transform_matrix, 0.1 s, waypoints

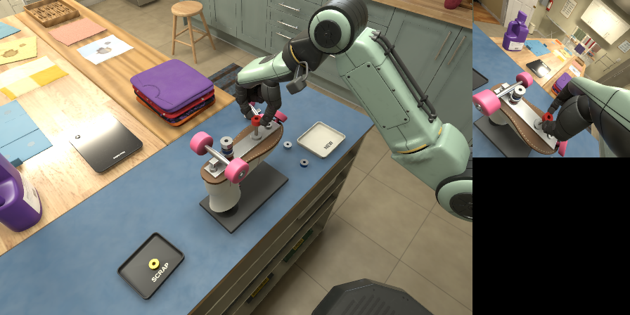R 606 129 268, 0 0 -100, 98 22 0, 7, tips 20 38 148, 21 75 150, 8 54 76, -14 51 68. Camera 269 484 704, 49 -42 -76, -68 -74 -3
matrix: -0.218 0.976 0.003 0.606 0.976 0.218 0.004 0.129 0.003 0.004 -1.000 0.268; gripper: 0.007; thumb: 0.020 0.038 0.148; index: 0.021 0.075 0.150; middle: 0.008 0.054 0.076; ring: -0.014 0.051 0.068

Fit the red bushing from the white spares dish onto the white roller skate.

matrix: -0.222 0.975 -0.002 0.606 0.975 0.222 -0.005 0.129 -0.004 -0.002 -1.000 0.258; gripper: 0.000; thumb: 0.021 0.048 0.146; index: 0.023 0.065 0.147
